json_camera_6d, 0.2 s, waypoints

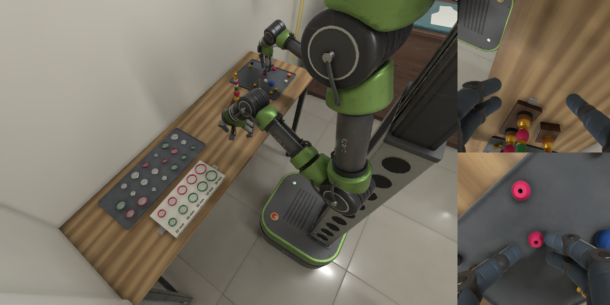R 195 -457 1218, 8 56 82, 36 75 -55, 25, tips 0 -22 146, 12 20 147, -12 20 146. L 35 -84 896, 14 32 94, -97 -15 19, 71, tips 0 45 145, 12 -43 146, -12 -43 147. Base. Camera 1629, -8 -56 -82
{"right": {"position": [0.195, -0.457, 1.218], "rotation": [0.928, -0.343, 0.144, 0.363, 0.754, -0.547], "gripper": 0.025, "thumb": [0.000, -0.022, 0.146], "index": [0.012, 0.020, 0.147], "middle": [-0.012, 0.020, 0.146]}, "left": {"position": [0.035, -0.084, 0.896], "rotation": [-0.205, 0.936, -0.286, -0.969, -0.152, 0.195], "gripper": 0.071, "thumb": [0.000, 0.045, 0.145], "index": [0.012, -0.043, 0.146], "middle": [-0.012, -0.043, 0.147]}, "base": [0.000, 0.000, 0.000]}

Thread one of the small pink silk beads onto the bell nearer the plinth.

{"right": {"position": [0.196, -0.450, 1.228], "rotation": [0.928, -0.342, 0.144, 0.363, 0.754, -0.547], "gripper": 0.025, "thumb": [0.000, -0.022, 0.146], "index": [0.012, 0.020, 0.147], "middle": [-0.012, 0.020, 0.146]}, "left": {"position": [0.035, -0.084, 0.896], "rotation": [-0.205, 0.936, -0.286, -0.969, -0.152, 0.194], "gripper": 0.072, "thumb": [0.000, 0.045, 0.145], "index": [0.012, -0.043, 0.146], "middle": [-0.012, -0.043, 0.147]}, "base": [0.000, 0.000, 0.000]}
